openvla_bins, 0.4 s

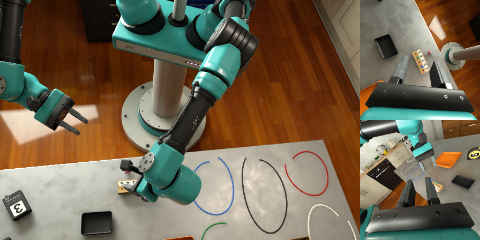R -270 14 880, 84 54 -1, -53 82 -21, 26. L -123 168 923, -65 9 76, 45 -76 47, 50. Camera 1046, 11 -48 -87

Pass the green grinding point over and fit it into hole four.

done
